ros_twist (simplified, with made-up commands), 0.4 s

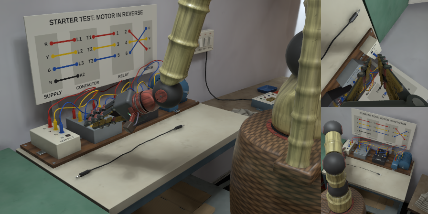R 572 254 140, 85 26 -46, 21 62 75, 20. Base. Camera -239 847 561, 63 -69 -35, -74 -67 -1

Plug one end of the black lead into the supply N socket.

twist: {linear: {x: -0.034, y: 0.027, z: -0.011}, angular: {x: -1.28, y: -0.16, z: 1.02}}
gripper: {position: 0.020}
cmd_vel: {linear: {x: 0.000, y: 0.000}, angular: {z: 0.000}}
